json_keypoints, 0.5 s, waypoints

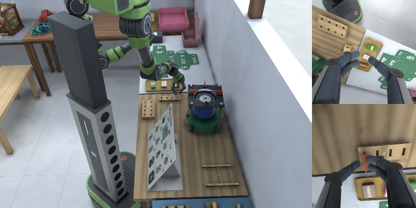R 549 -125 69, 0 0 -100, -66 75 0, 16, tips 0 -17 145, 12 16 147, -12 16 147. L 472 102 303, 0 0 -100, 53 85 0, 20, tips 0 19 146, 12 -18 147, -12 -18 147. Base. Camera -746 -1075 1327, 56 51 -65, 65 -76 -4
{"right": {"points": [550.0, -125.1, 188.7, 561.5, -138.5, 68.6, 537.4, -111.3, 68.8], "thumb": [0.0, -17.2, 145.2], "index": [11.5, 16.2, 146.7], "middle": [-11.5, 16.4, 146.6]}, "left": {"points": [472.2, 101.2, 423.1, 482.9, 118.4, 303.2, 461.6, 84.7, 303.1], "thumb": [0.0, 18.8, 145.8], "index": [11.5, -18.1, 147.0], "middle": [-11.5, -18.3, 146.9]}, "base": [0.0, 0.0, 0.000]}

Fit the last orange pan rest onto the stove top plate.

{"right": {"points": [549.5, -122.7, 161.0, 557.4, -131.0, 41.0, 542.2, -113.8, 41.0], "thumb": [0.0, -10.5, 145.2], "index": [11.5, 8.1, 146.8], "middle": [-11.5, 8.3, 146.7]}, "left": {"points": [472.3, 101.2, 423.1, 483.1, 118.4, 303.1, 461.6, 84.5, 303.1], "thumb": [0.0, 18.9, 145.8], "index": [11.5, -18.6, 147.0], "middle": [-11.5, -18.4, 146.9]}, "base": [0.0, 0.1, 0.000]}
